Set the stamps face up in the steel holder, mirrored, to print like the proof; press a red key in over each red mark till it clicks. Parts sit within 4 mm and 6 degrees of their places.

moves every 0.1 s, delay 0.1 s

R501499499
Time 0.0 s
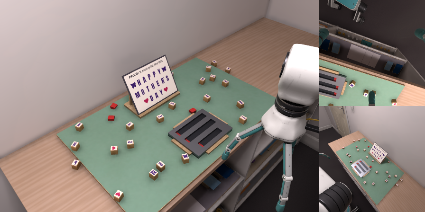C542 R560636349500600500417500444175t500404700i583548700m417548700e620566418

R500499503t500506500i495497500m505497500
R499498508t500512500i490494500m510494500e496505511
R498498510t500512500i490494500m510494500e495506513
Rt500511500i491495500m509495500
Rt500511500i490495500m510495500
Rt500511500i491495500m509495500
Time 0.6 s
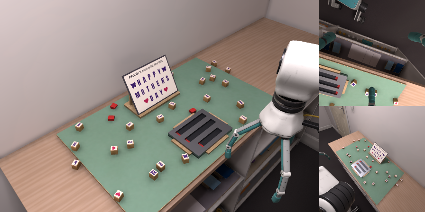C542 R559636351500600500417500444151t500418700i571541700m429541700e619567420

Rt500511500i491495500m509495500
Rt500511500i491494500m509494500
Rt500511500i491494500m509494500
Rt500511500i490494500m510494500
Rt500511500i490495500m510495500
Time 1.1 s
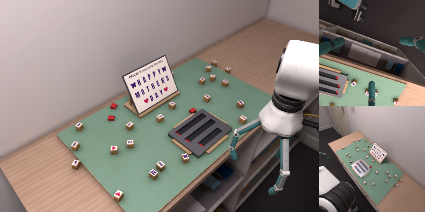C542 R559636352500600500417500444115t500437700i556532700m444532700e619568421

R501498499t500511500i490495500m510495500
Rt500512500i490494500m510494500
Rt500512500i490494500m510494500
Rt500512500i490494500m510494500
Rt500512500i489494500m511494500
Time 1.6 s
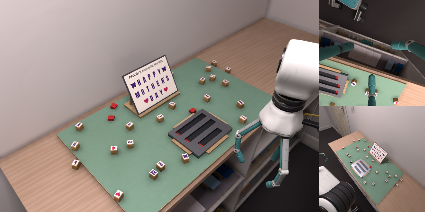C542 R559635352500600500417500444078t500457700i540523700m460523700e619568421

Rt500512500i489494500m511494500
Rt500506500i489494500m511494500
Rt500505500i495497500m505497500
hold
Rt500508498i493496498m507496498 B500501500
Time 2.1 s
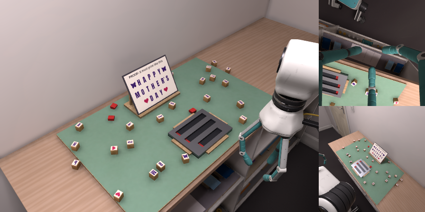C542 R559635352500600500417500444044t500471700i524514700m476514700e619567421

Rt500501500i498499500m502499500 B501506501
Rt500499500 B503514503
R498500497 B504525506
B506536508
B507545510
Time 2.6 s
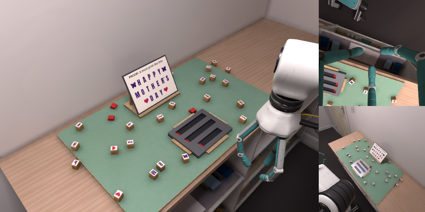C542 R556635350499600499418499443039t500474699i522513700m478513700e613568418

B509552512
B509558514
R500499499 B510562514
B511566515
B511568516
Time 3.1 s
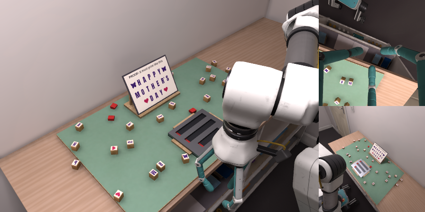C542 R529635332500600500420500439039t500474699i522513700m478513700e584568403

B511569516
B511569516
B511567515
B510562515
B509556513
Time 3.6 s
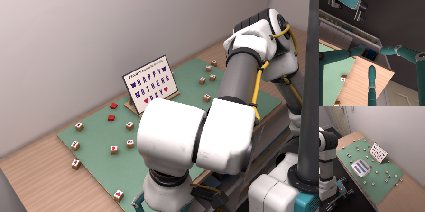C542 R498635309500600500424500435039t500474699i522513700m478513700e549568384

B508550512
B507542510
B506534508
B504524505
B503514503
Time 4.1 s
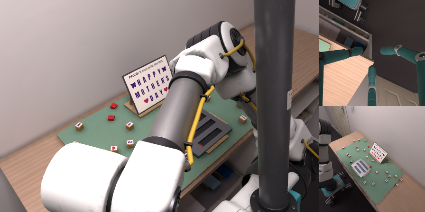C542 R476636291500600500427500432039t500474699i522513700m478513700e526567370

hold
hold
hold
hold
hold
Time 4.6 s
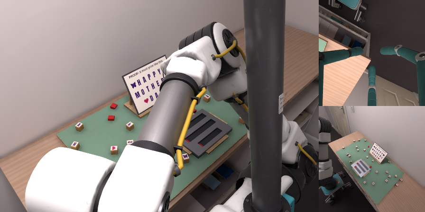C542 R475635290500600500427500432039t500474699i522513700m478513700e523567369

R499500498 B500500500
hold
R499499500499499502500
R495498500498499503500
R490497500497498506500
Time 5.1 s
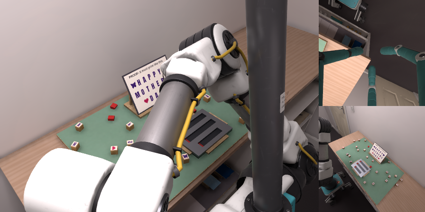C542 R474635290500600500427500431039t500474699i522513700m478513700e522567368

R485496501496497508500e505497510
R480494501495496511500e508495513
R475492502494494513500e510495516
R471489502493492516500e511495519
R467485503492491519500e513495523
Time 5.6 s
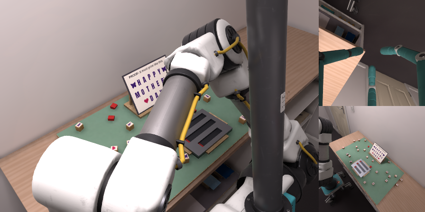C542 R467634290489599494431488429039t500474699i522513700m478513700e524566371

R465482504492489522500e515495526
R463478505492487524500e517494529
R463473505492484526500e519495531
R464469506493482528500e521495533
R468464506493480530500e523496535
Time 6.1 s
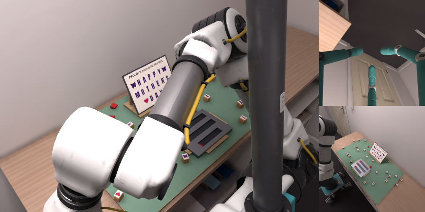C542 R451627291464591480449463422039t500474699i522513700m478513700e530564380

R472461506494478532500e526497537
R480457505496475534500e528498539
R488456504497473536500e530500540
R499455503499471537500e532501541
R512456501500468537500e535503542
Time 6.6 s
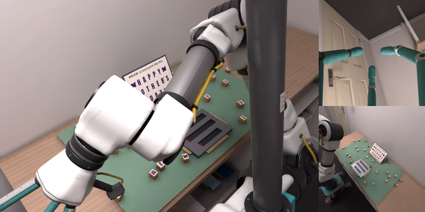C542 R439610292439568459494445417039t500474699i522513700m478513700e540562394

R525459499501466538500e537505542
R540464497502464538500e538508542
R554470497503463538500e540511542
R567474498505461540500e541514542
R572477504509459546500e540517542
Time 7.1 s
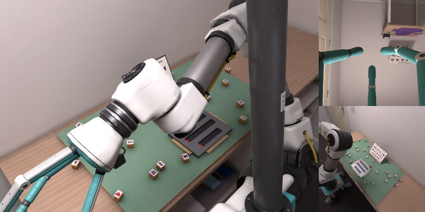C542 R448593291437536431556460427039t500474699i522513700m478513700e555564409

R572482512513459552500e538520541
R570490519516461556500e536521537
R564497525520464559500e535520532
R554502530522468560500e532519527
R547505535523472557500e531519524
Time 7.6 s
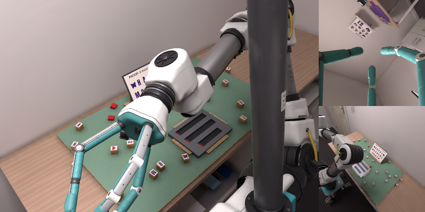C542 R477584294462516409591523466039t500474699i522513700m478513700e570571424

R547506538523473550500e532518521
R551508543523475541500e535518519
R553515548526476533500e537518517
R550525556529479526500e538519516
R544536565532483520500e538520515
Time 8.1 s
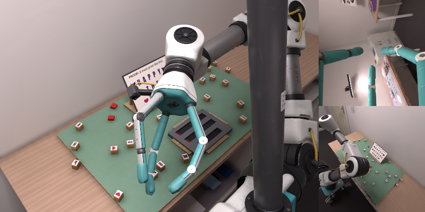C542 R498587310483526405560579511039t500474699i522513700m478513700e583578432

R536544574534487515500e536520513
R529549582536492511500e535520511
R523550588536496507500e533521510
R519549594536500503500e532520508
R518546598536503500500e530520507
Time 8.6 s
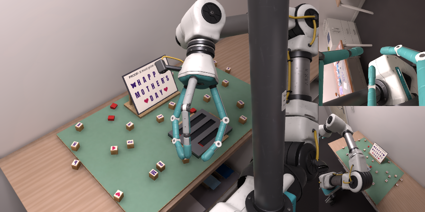C542 R514606339489562422536575555039t500474699i522513700m478513700e598585437

R518542600535506497500e529518505
R519537599533509495500e527518504
R521531596530511494500e525519504
R523526591528513493500
R525521586525514492500
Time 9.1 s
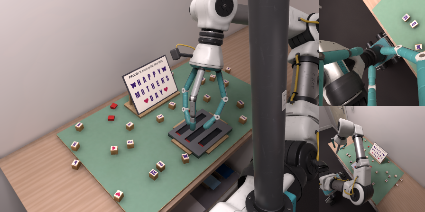C542 R521625380487589456543545579039t500474699i522513700m478513700e609593439

R527516579522515491500
R528513570520514491500
R527510562517514491500
R526507552515513492500
R523505544512512493500
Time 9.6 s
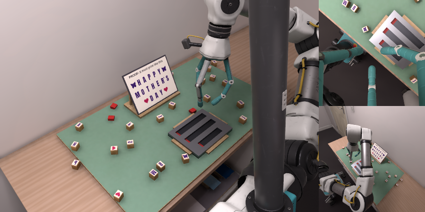C542 R532633413492599485561516578039t500474699i522513700m478513700e617599439

R521503535510510494500
R517502527507508495500
R513501519505505496500
R508500511503503498500
hold
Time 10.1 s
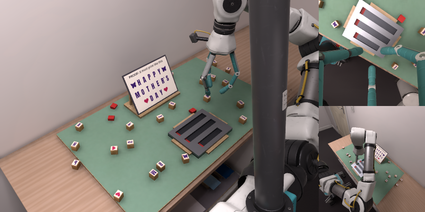C542 R541635428499600498571502570039t500474699i522513700m478513700e620602439

hold
hold
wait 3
R499499498
R499499497
hold
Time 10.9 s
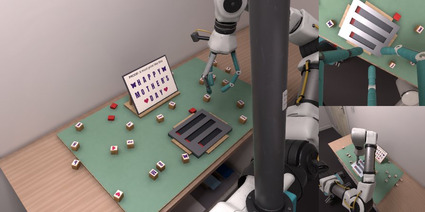C542 R542635430500600499572501570039t500474699i522513700m478513700e621602439

hold
hold
R498498495501502500500
R495498491501503500500
R490498484501506500500
R485499478500508500500
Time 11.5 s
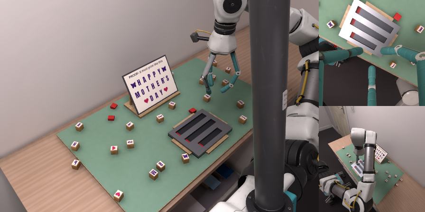C542 R541635429500600500573500569039t500474699i522513700m478513700e620602439

R482501474500510500500
R480504471500511500500
R480513470500511500500
R480522469500511500500
R480534469500512500500e483504508
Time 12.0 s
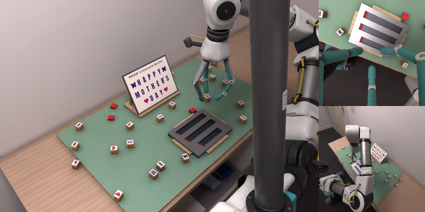C542 R535637420500600500581500559039t500474699i522513700m478513700e615597439

R480542469500512500500
R480550469500512500500
R480554470500512500500
R480556469499511500500e477503508
R480555469499511500500
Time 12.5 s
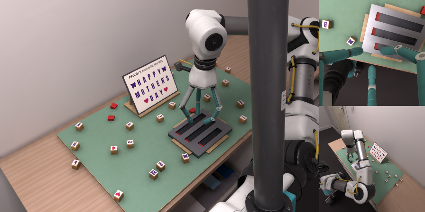C542 R527653409501600501589499545039t500474699i522513700m478513700e606597442

R480551469499511500500
R482545471500511501500
R485536476500509501500
R489526482500507501500
R493515488
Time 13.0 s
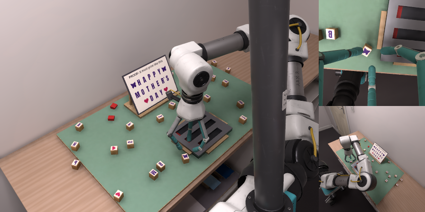C542 R519673398501600501595499532039t500474699i522513700m478513700e594596444

hold
hold
hold
hold
R500506498e503502501
R501513499
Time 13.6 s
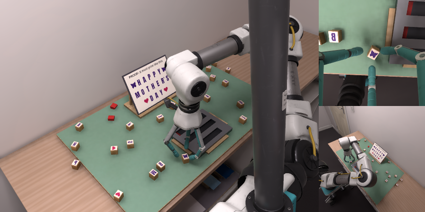C542 R517677395500600500596500529039t500474699i522513700m478513700e590596445

R501517499
R500517499
hold
R500506498
hold
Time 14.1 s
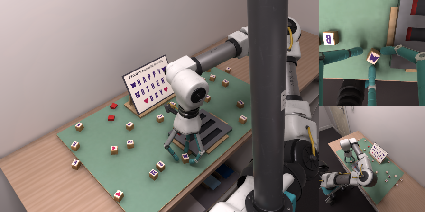C542 R517682396500600500596500529039t500474699i522513700m478513700e589597445

hold
hold
hold
Rt500505500i495497500m505497500
Rt500511500i490494500m510494500
Rt500503499i495497498m505497498
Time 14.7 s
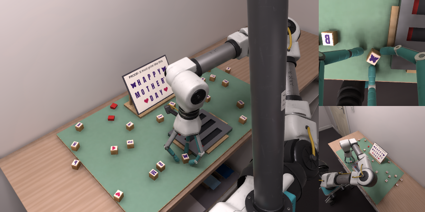C542 R518683395500600500596500529033t500477699i520512700m480512700e589597445

Rt500506498i490494497m510494497
Rt500508497i486493495m514493495
hold
hold
Ri487495495m513495495
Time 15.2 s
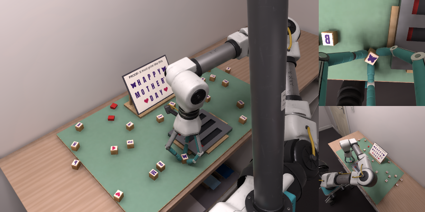C542 R518683395500600500596500529021t500485698i516507699m484507699e589597445

R500497499
R500495499
R500490499
R500485499
R501479503500499500500i486496496
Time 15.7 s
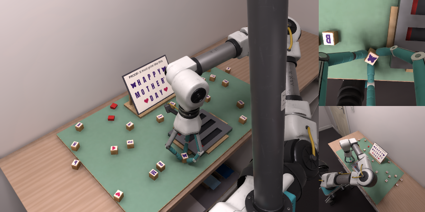C542 R518682395500600500596500529020t500485698i516506698m484507698e589597445

R504473510500497500500
R510472524500493500500e532508500
R517476541500489500500m514496496e546519503
R523483556500485500500e553528503
R526491566500483500500
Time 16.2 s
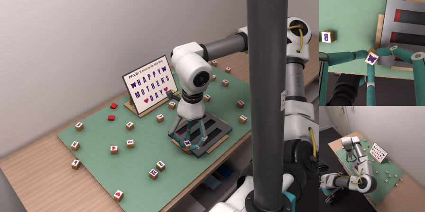C542 R521673404500600500593500536021t500485698i516507699m484507699e597598445

R528496570500482500500
R529498571501481500500
R529501570501481500500
R528504569501481500500e538531495
R525507561501483499500e529524495
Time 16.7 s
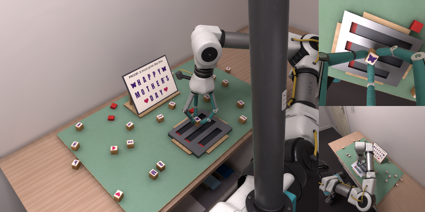C542 R531671431499600499582501558021t500485698i516507699m484507699e617612445

R520509549501487499500
R514508532501491499500i486496496
R507505517501495500500m514496496
hold
Rt500504499
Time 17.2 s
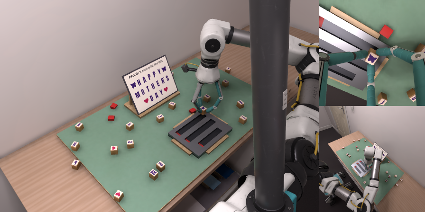C542 R538675447500600499572501569021t500485698i516507699m484507699e625619444

hold
R500498499501500500500
hold
R500501498501500499500
R500506498503499498500i485497496
R500511498
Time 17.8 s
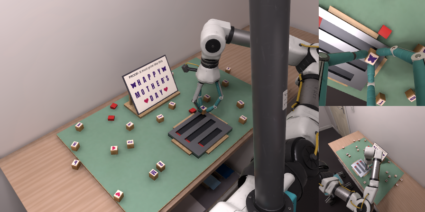C542 R538675448500600500572500569021t500485698i516507699m484507699e625620444

R500513498i485496495m515496495
R500512498501500499500
R500511499
R500508499
R500506499
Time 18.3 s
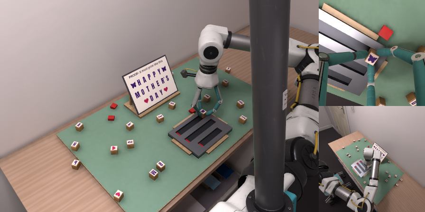C542 R538680448502600503572497570020t500486698i516508699m484507699e625621444

R501504500m515497495
R502502500
hold
hold
R500499499
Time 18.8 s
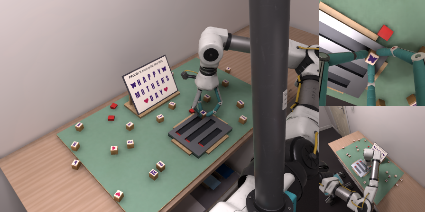C542 R539682448502600502572497570020t500486698i516508699m484508699e625622444

R500499499i486497496
hold
hold
Rt500502500i492498498m508498498
Rt500499500i499500500m500500501
Ri501500500m499501500
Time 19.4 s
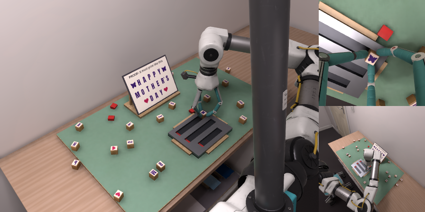C542 R539682448502600503572497570021t500485698i516508699m484508699e625622444

Rt500498500i501501500m499501500
Rt500498500i502501500m499501499
Rt500497500i502502500m498502500
Rt500494501i504504500m496503500
Rt500493501m496503500
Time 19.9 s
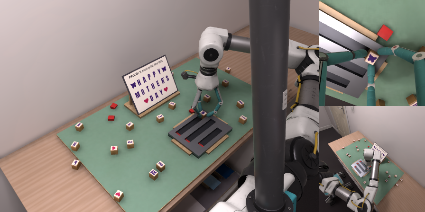C542 R539682448502600503572497570027t500482698i519509699m481509699e625622444

Rt500494501
Ri501501500m499502500
R500497499
R500493499
R500488499
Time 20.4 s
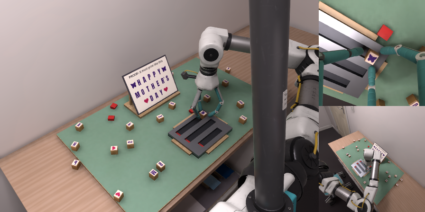C542 R539682448502600502572497570038t500475699i522512699m478513699e625622444

R500484498
R495482496500497500500
R485483493500493500500e488488503
R469486488500484500500e474482507
R449489481500474500500t500499500e455475511
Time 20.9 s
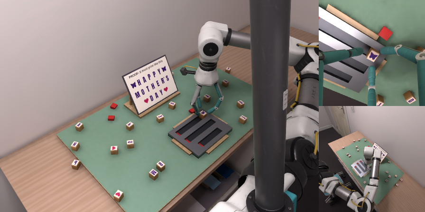C542 R537676448502600502569497572038t500475699i522512699m478513699e624620445

R432493475500465500500e439472513
R420495471500459500500
R415497468500456501500
R413499468499455501500
R413499468499455501500e416488501
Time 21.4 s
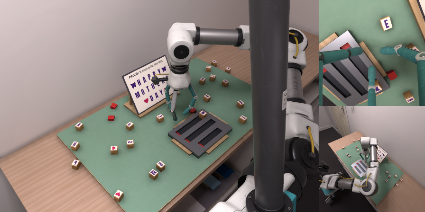C542 R510674439501600503527497596039t500474699i522513699m478513699e600609449

R413499468499455501500
R413499468499455501500
R414500467499455501500
R414500468499455501500e415504481
R414499468500455501500
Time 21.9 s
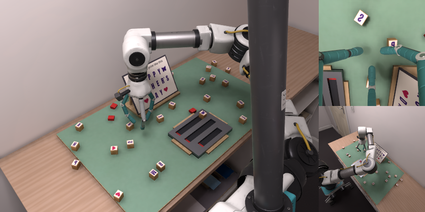C542 R476674427500600501468499595039t500474699i522513699m478513699e565605448

R413499468500455501500
R413499467500455501500
R414500468500455501500
R416503468500456501500
R426505472500461501500
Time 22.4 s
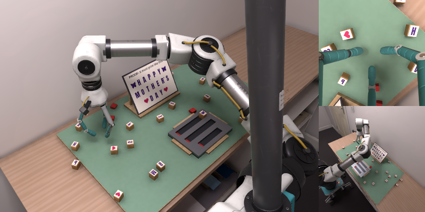C542 R442674415500600500420500560039t500474699i522513699m478513699e532608435

R441507477500469501500
R461506485500479501500
R479503491
hold
hold
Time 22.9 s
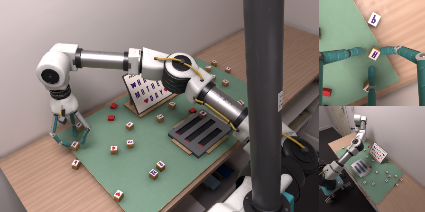C542 R423677409500600499404500529039t500474699i522513699m478513699e512614420

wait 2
R501499499501500500500
R501503499
R500510499
R500516499501500499500
R500518499
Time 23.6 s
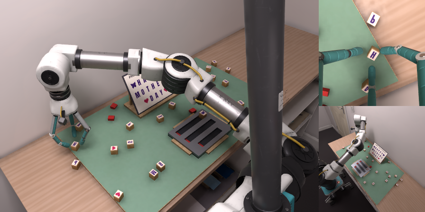C542 R422677408499600500404499528039t500474699i522513699m478513699e511615419

R500514499
R500509498501500500500
hold
hold
hold
